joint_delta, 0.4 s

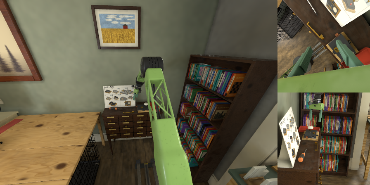R joints 8 43 79 17 54 -68, 994 -82 195, 10 22 -97, 77 -64 -6, 76. Torso joints 632. Camera 28 168 744, 86 -26 -43, -29 -96 0

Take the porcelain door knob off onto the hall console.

R565543465555534231500
